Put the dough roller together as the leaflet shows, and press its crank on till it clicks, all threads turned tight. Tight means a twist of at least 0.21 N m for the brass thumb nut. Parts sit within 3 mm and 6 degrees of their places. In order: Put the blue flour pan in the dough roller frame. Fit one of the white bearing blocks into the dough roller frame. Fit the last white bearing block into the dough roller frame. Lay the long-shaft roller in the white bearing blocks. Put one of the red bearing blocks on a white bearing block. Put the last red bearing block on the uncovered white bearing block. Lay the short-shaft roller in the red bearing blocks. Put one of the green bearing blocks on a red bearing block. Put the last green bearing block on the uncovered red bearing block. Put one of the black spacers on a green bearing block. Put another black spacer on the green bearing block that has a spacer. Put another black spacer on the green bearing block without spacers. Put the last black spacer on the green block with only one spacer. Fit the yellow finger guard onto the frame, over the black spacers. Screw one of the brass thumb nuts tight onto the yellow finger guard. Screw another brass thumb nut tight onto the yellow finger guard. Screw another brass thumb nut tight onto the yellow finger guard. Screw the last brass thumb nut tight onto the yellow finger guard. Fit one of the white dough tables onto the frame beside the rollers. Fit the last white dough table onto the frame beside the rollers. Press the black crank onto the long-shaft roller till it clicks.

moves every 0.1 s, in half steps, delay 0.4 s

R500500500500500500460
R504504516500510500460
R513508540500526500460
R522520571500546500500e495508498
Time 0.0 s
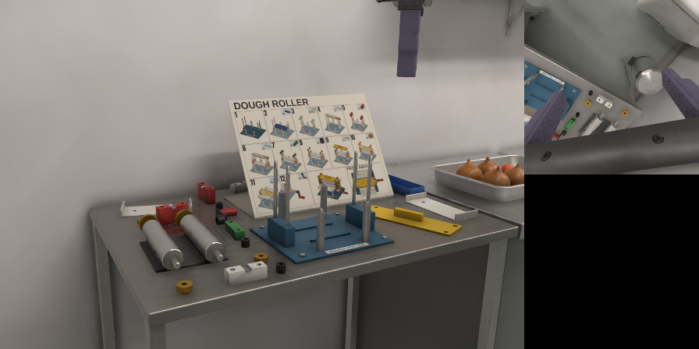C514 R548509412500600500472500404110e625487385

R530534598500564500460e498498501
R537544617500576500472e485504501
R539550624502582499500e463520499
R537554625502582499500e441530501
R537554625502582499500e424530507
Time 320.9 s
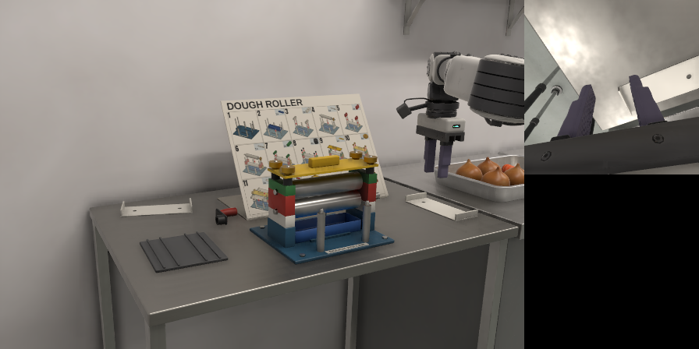C514 R600572524499600500470500595041e589514433

R534532511500492500500
R517516505500496500500
hold
R498500501
hold
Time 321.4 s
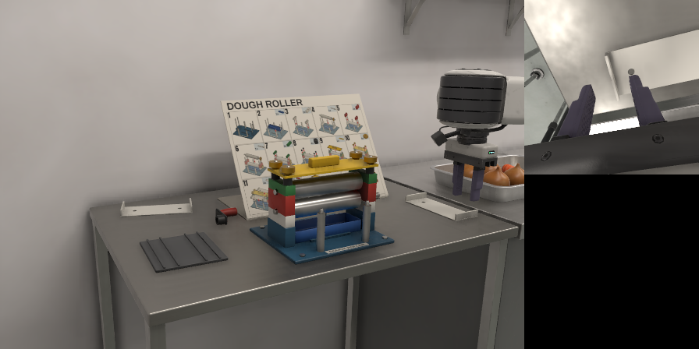C514 R620587531500600500455500589041e582520449

hold
R500500500
R500512500500500500485
R500536500
R501548502
R501546502
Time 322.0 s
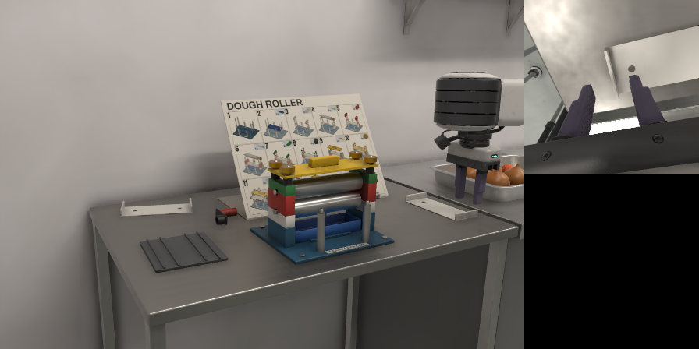C514 R621588531500600500454500589041e582521451

R500532500
hold
R500504500
hold
hold
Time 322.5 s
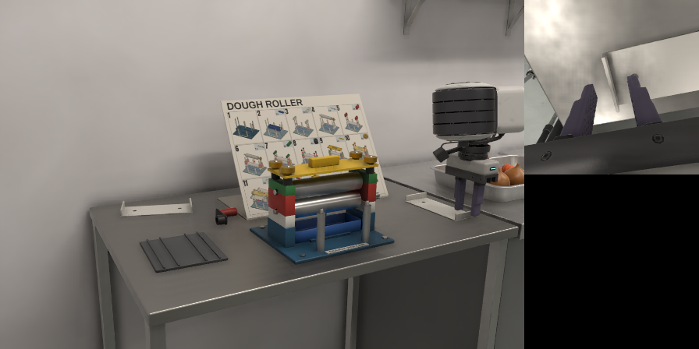C514 R621596531500600500454500589029e581526452

hold
hold
R502500499500500500474
hold
R500500500
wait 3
R500482500
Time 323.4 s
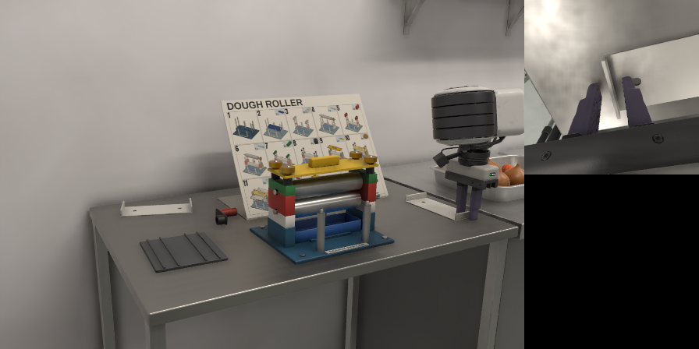C514 R621598531500600500454500589022e581527452

R500452500e500470496
R495418498500496500500e502450489
R486388492500490500500e509440478
R474376486500482500500e517440464
R461378476500472500500e526440448
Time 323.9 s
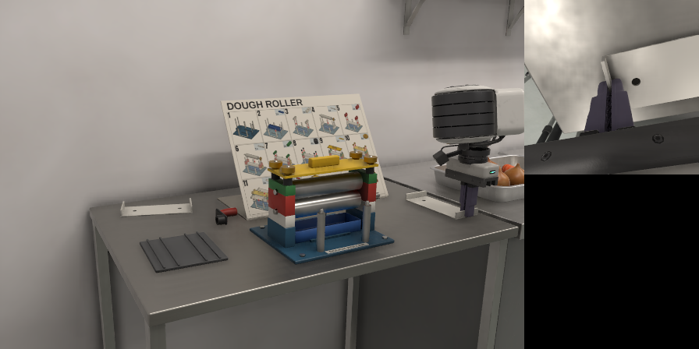C514 R621596531500600500454500589003e581526452

R443386466500458500500
R426398455500446500500
R410418446500434500500
R399438439500426500500e550468428
R391458436500420500500e550472434
